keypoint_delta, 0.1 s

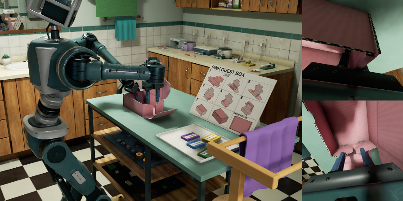R 12 558 1646, 1 100 0, 84 -1 54, 47. L -80 619 1839, 38 89 25, -55 0 84, 24. Base. Camera 641, 0 32 95, 100 0 0

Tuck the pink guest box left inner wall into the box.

R500505501497499497504499502 L502515497493496514493502514 B500500500
